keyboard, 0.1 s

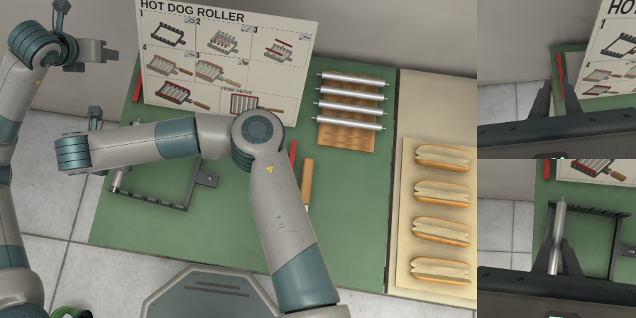R -287 989 318, 8 95 30, 97 0 -25, 21. L -323 897 543, 22 87 45, 97 -17 -15, 23. Base. Camera 1911, -1 96 30, 100 1 0

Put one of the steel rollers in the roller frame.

R> d1 f5 x10
